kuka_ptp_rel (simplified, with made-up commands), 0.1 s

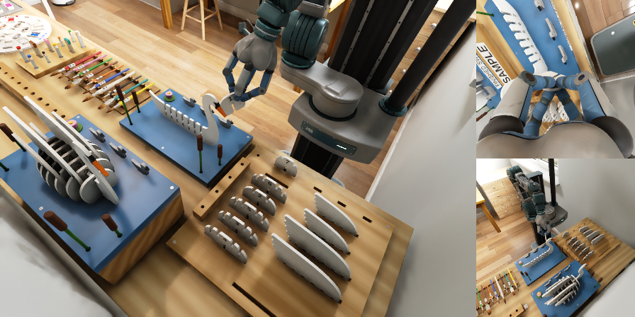R joints 97 -104 -25 137 16 49 -113, 320 -198 1027, 31 -14 -94, -24 95 -22, 8, tips 0 -14 156, 14 0 156, 0 13 155, -13 0 155. Torso joints 583. Base. Camera 802 110 1491, -52 -31 -80, -59 81 7

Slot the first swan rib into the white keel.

PTP_REL {A1 3.69, A2 6.32, A3 0.75, A4 0.25, A5 -8.06, A6 -4.06, A7 -7.30}
GRIP(0.0)
